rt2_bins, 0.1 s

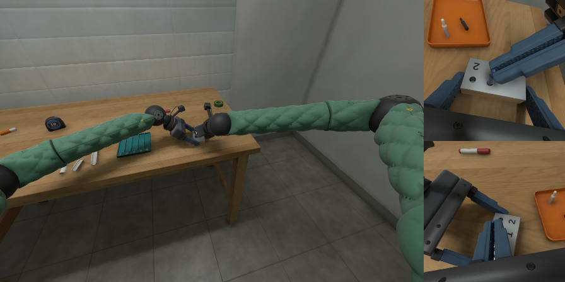R 812 -22 60, 71 41 -58, 50 -87 0, 4. L 814 -11 21, 5 -76 -64, -100 -7 0, 90. Camera 149 -10 524, 77 -10 -63, -12 -99 0

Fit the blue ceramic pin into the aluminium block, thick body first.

0 128 128 127 128 128 128 254 128 128 128 128 128 128 70
